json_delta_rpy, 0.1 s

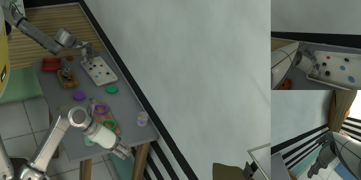R 570 -240 1014, 32 38 -87, 77 -64 0, 104, tips 9 -10 133, 25 112 135, 7 113 135, -11 113 131. L 461 496 828, 37 -21 -91, -50 -86 0, 6, tips 17 -35 122, 19 -66 124, 7 -47 80, -11 -43 71. Camera 455 -1177 2162, 12 73 -67, 99 -6 12

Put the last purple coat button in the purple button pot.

{"right": {"position": {"x": 0.0, "y": -0.1, "z": 0.0}}, "left": {"position": {"x": 1.2, "y": -0.4, "z": -5.0}}}
